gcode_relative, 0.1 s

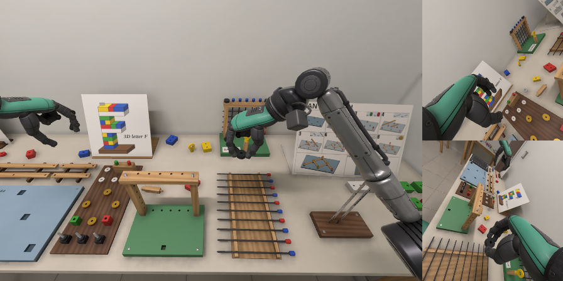R 455 -78 1037, -1 1 -100, 36 93 1, 17, tips 16 29 124, 24 62 125, 6 60 125, -10 42 56, -22 42 51. L 500 399 1061, 14 -6 -99, -89 43 -15, 46, tips 15 -16 125, 24 -77 125, 6 -78 126, -10 -40 66, -22 -40 59. Base. Head 0 35. Camera 122 0 1355, 77 0 -64, 0 -100 0

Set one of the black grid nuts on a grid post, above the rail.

T1 G91 G1 X-2.5 Y23.0 Z-0.4 A0.1 B-0.2 C0.8 S2.1
T2 G91 G1 X0.0 Y0.0 Z0.0 A0.0 B0.0 C0.0 S46.0
